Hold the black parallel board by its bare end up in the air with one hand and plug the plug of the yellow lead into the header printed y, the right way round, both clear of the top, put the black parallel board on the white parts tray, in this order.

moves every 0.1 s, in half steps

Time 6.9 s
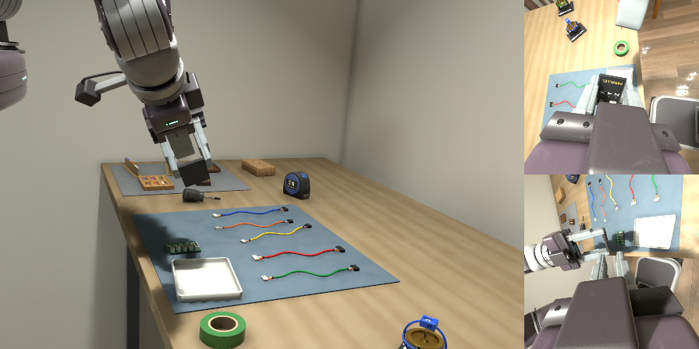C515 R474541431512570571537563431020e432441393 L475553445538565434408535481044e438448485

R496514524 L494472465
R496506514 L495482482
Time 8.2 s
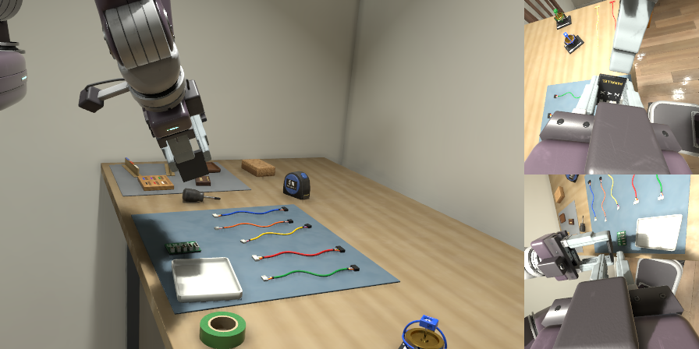C515 R473543434512570570536563431020e433442395 L474549440536563431407534483044e437446483

R507514525
R506522531498500499500
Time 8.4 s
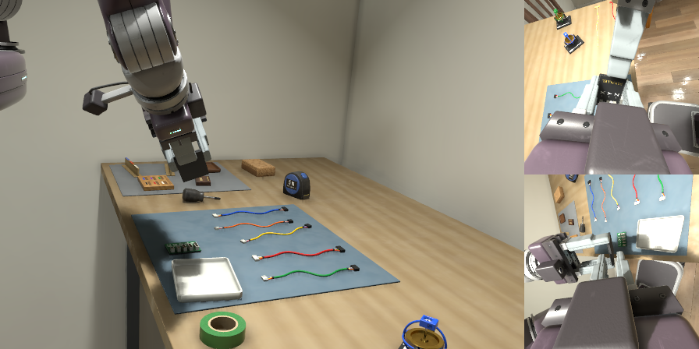C515 R474544437512570570536563431020e434443397 L474549440536563431408534483044e437446483

R504524530
R505524528
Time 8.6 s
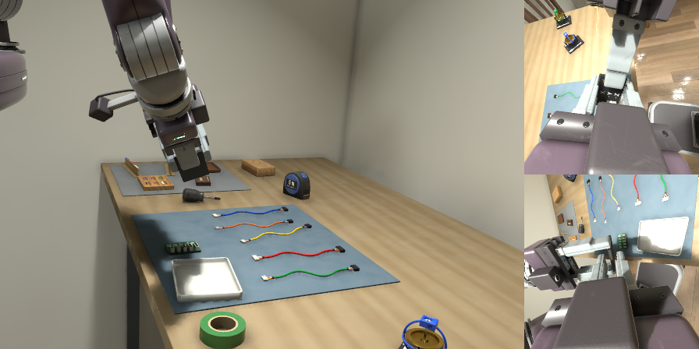C515 R475547440512570570537562431020e436445399 L475549440536563431407534483044e437446483

R502522525
R501514518501502498500 L497498501
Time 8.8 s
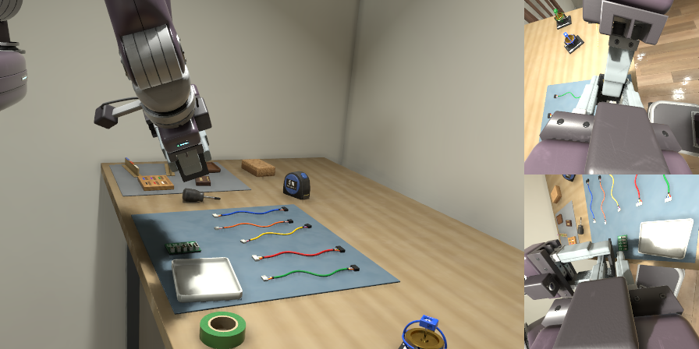C515 R475550443512570570537562431020e437448400 L474549440536563431408534483044e437446483

R500508511
R500504504
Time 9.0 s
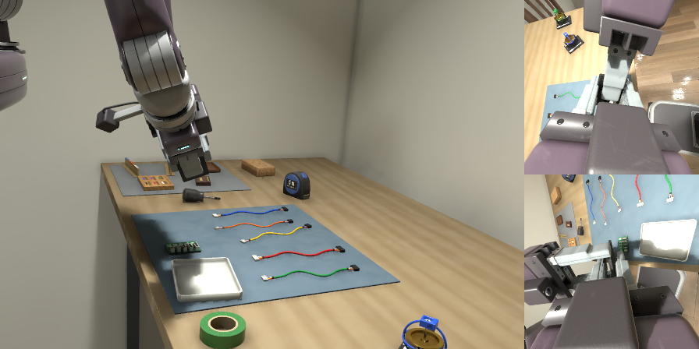C515 R476551444513570570537562431020e437449401 L474549440536563431407534483044e437446483

hold
hold
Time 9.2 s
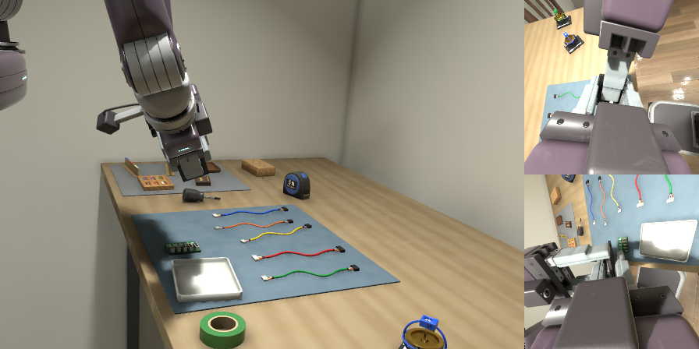C515 R476551444513570570537562431020e437449401 L474549440536563431408534483044e437446483

R497498501500500500480
hold
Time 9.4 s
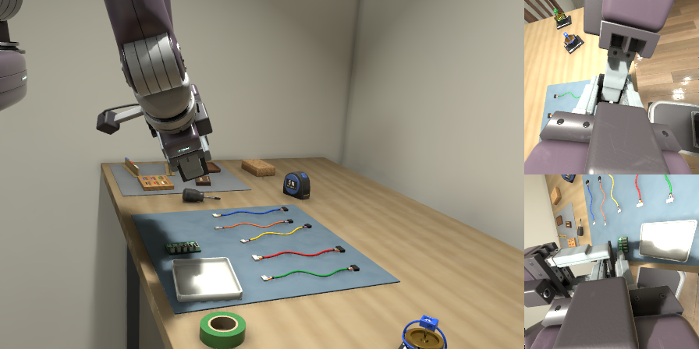C515 R476551444513570570537562431016e437449401 L474549440536563431407534483044e437446483

hold
hold
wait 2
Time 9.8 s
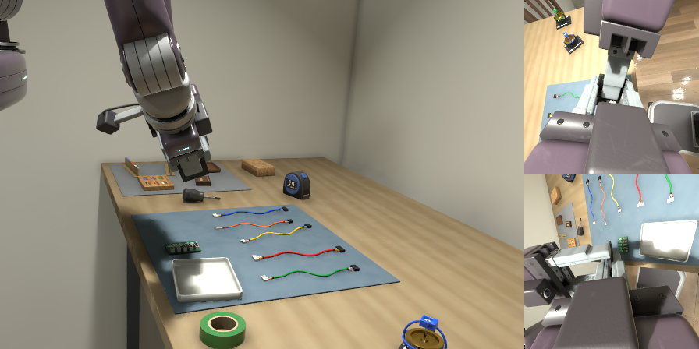C515 R476551444513570570537562431008e437449401 L474549440536563431407534483044e437446483

L497498501501500498514
hold
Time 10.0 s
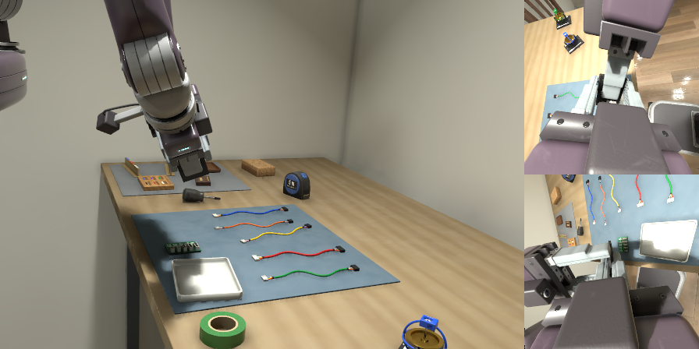C515 R476551444513570570537562431008e437449401 L474549440536563431408534483059e437446483

hold
hold
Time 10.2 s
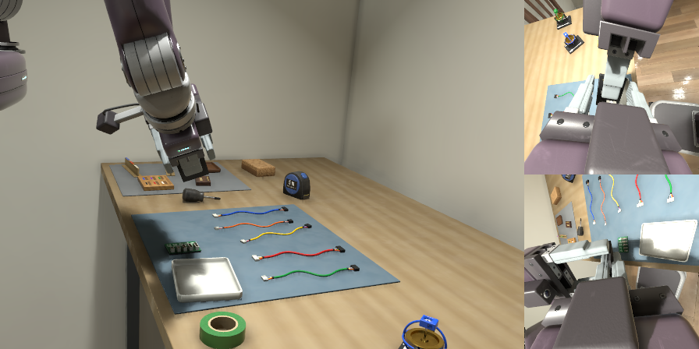C515 R476551444513570570536562431008e437449401 L474549440536563431408534483058e436446483

L498502514
L496508540
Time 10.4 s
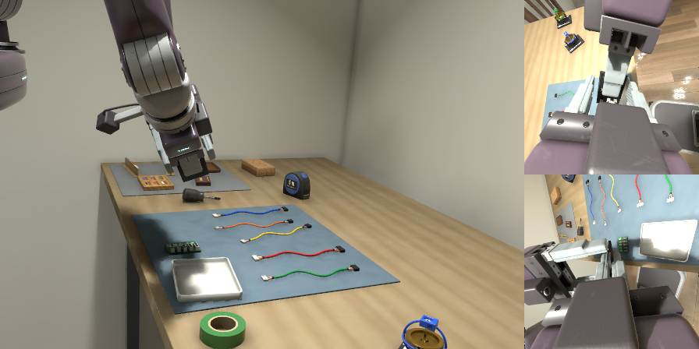C515 R476551444513570570536562431008e437449401 L474550442536563431408534483058e437446484

L496522564502494501500
L503540580504486502500
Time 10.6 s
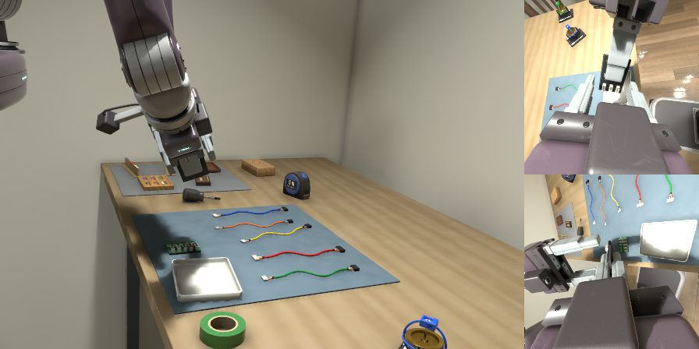C515 R476551444513570570536562431008e437449401 L474553450538563433408534480058e438447488

R497498501501504503500 L511546576505474504500
R497498501501510509500 L522536560507456505500
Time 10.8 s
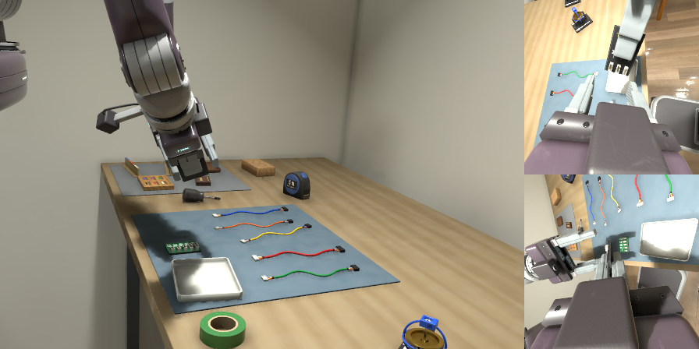C515 R476551444513570570534563430008e437449401 L476558458544565438410533471058e439451493

R496498500504516517500 L527526542506442507500
R496500498505522524500 L529520534504438506500
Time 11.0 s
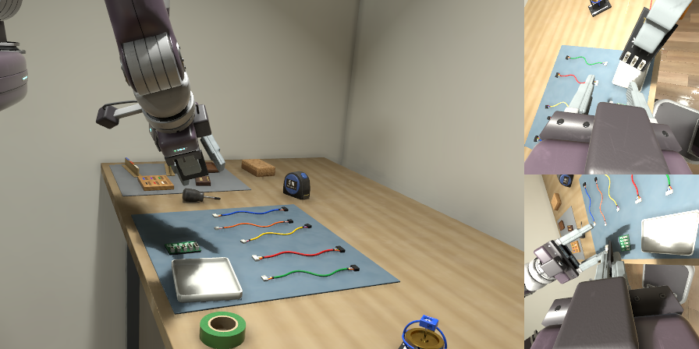C515 R475551444513570570524566429008e438449401 L479560462554567450418531452058e440452492

R496500498506528527500 L530516532500438504465
R497500501506528527500 L531514533497438503500
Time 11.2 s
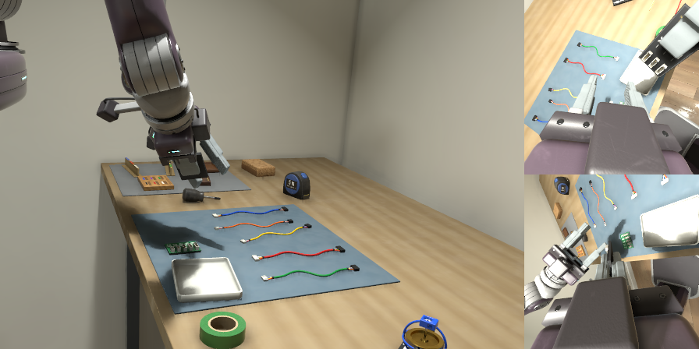C515 R475552444513570570510569429008e438448401 L482562465563568462430529435035e440454488

R497498501506528527500 L533512534491438501500
R497498501505528528500 L533512534486440498500
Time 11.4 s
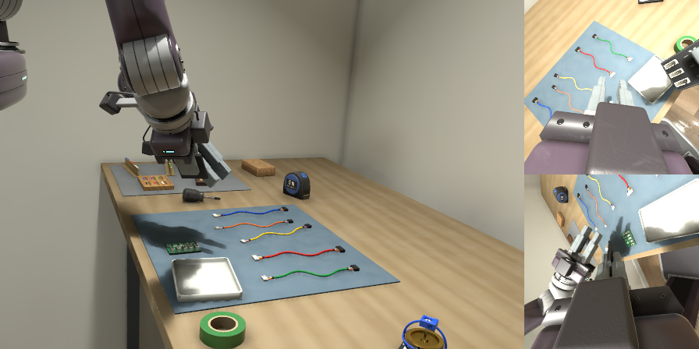C515 R475552444513570570499571429008e439448401 L485563468568567471441527424023e440456485

R496498500507528529500 L533510529482442501500
R497498501508528527500 L531512529478446506500
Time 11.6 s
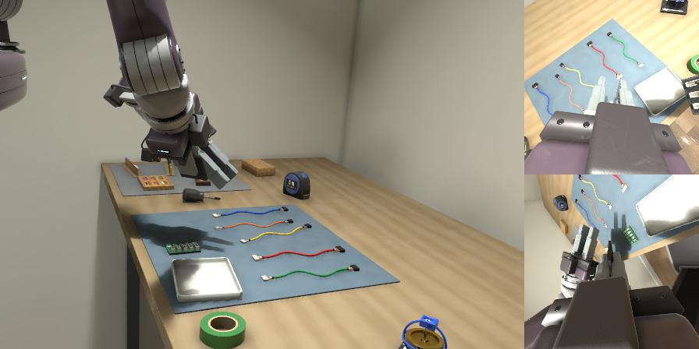C515 R475552444513570570484571432008e440448401 L489565471573566482458522412023e441458483

R497498501506528527500 L530512526476450516500
R496500500505528528500 L528516525473454528500
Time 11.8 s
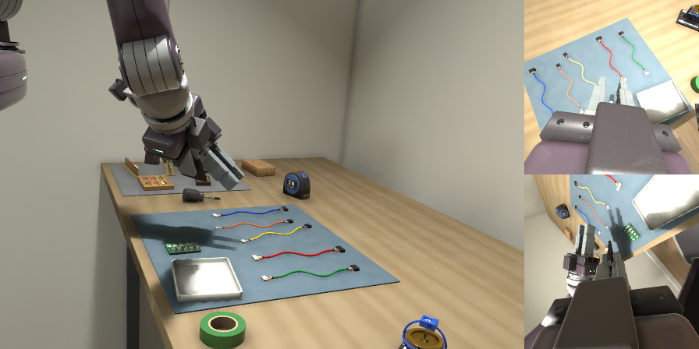C515 R475552444513570570466570437008e441447401 L493567475571570490478509403023e441459482

R497500501505528528500 L525520524472458534500
R497498501505528528500 L525520524473458536500
